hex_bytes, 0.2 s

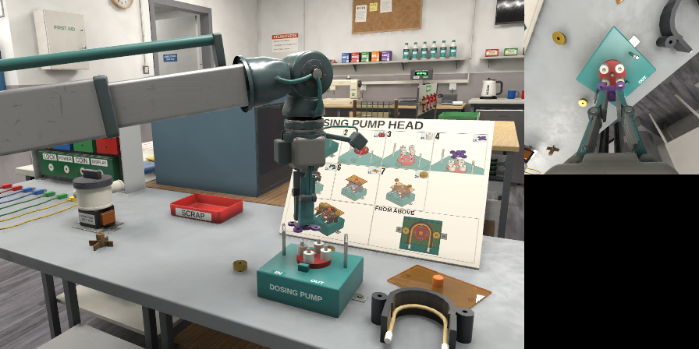R 64 223 663, -1 100 0, 22 0 -97, 13. Base. Camera 1241, -1 23 97, 100 3 0

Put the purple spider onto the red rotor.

82280B89B8007FA7E9FFF800800800
